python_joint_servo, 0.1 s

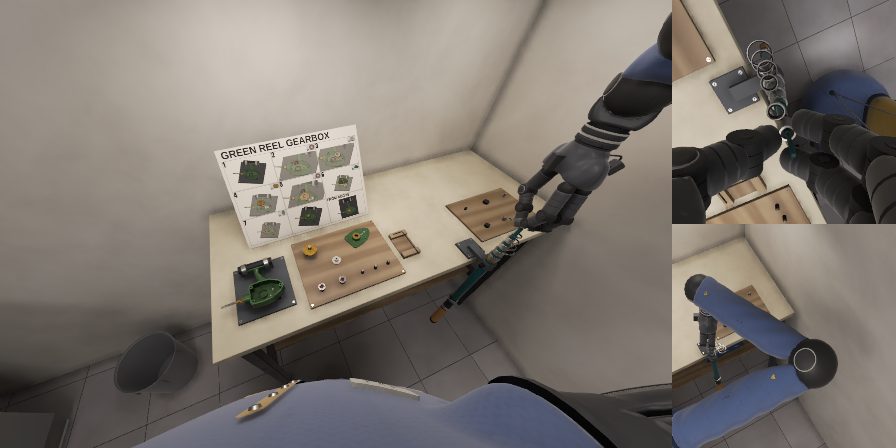R joints -7 122 11 132 -68 33 -31, 471 -455 206, -11 12 -99, -99 11 13, 2, tips 0 -13 177, 15 15 178, -15 8 177. Torso joints 599. Base. Camera 131 -9 591, 66 -1 -75, -2 -100 0
arm.servo_j([-0.124, 2.124, 0.185, 2.303, -1.186, 0.580, -0.540])
arm.gripper.move(0.002)
arm.move_thumb(0.000, -0.013, 0.177)
arm.move_index(0.015, 0.015, 0.178)
arm.move_middle(-0.015, 0.008, 0.177)
torso.move(0.599)
base.move(0.000, 0.000, 0.000)

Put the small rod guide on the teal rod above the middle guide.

arm.servo_j([-0.128, 2.122, 0.185, 2.306, -1.183, 0.573, -0.536])
arm.gripper.move(0.000)
arm.move_thumb(0.000, -0.009, 0.175)
arm.move_index(0.015, 0.008, 0.176)
arm.move_middle(-0.015, 0.009, 0.178)
